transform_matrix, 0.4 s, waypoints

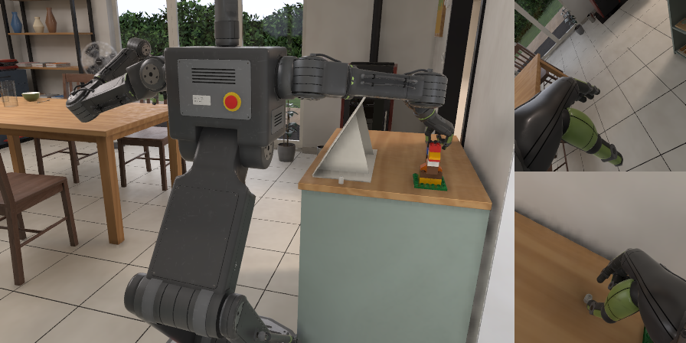R 563 -568 887, 33 5 -94, 12 -99 -1, 19, tips 15 23 124, 15 70 126, 6 43 74, -10 40 66, -22 39 60. L 389 444 1028, 0 0 -100, -100 0 0, 96, tips 15 12 123, 21 -106 124, 4 -106 125, -13 -107 122, -28 -104 102. Base. Camera -1017 -465 1265, 89 33 -31, 35 -94 0
right matrix: 0.937 0.122 0.327 0.563 0.112 -0.992 0.048 -0.568 0.330 -0.009 -0.944 0.887; gripper: 0.019; thumb: 0.015 0.023 0.124; index: 0.015 0.070 0.126; middle: 0.006 0.043 0.074; ring: -0.010 0.040 0.066; little: -0.022 0.039 0.060
left matrix: 0.000 -1.000 -0.002 0.389 -1.000 0.000 -0.001 0.444 0.001 0.002 -1.000 1.028; gripper: 0.096; thumb: 0.015 0.012 0.123; index: 0.021 -0.106 0.124; middle: 0.004 -0.106 0.125; ring: -0.013 -0.107 0.122; little: -0.028 -0.104 0.102
base: 0.000 0.000 0.000

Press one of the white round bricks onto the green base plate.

right matrix: 0.935 0.126 0.333 0.569 0.117 -0.992 0.046 -0.569 0.336 -0.004 -0.942 0.872; gripper: 0.020; thumb: 0.014 0.023 0.125; little: -0.021 0.039 0.060
left matrix: 0.000 -1.000 -0.002 0.388 -1.000 0.000 -0.001 0.444 0.001 0.002 -1.000 1.028
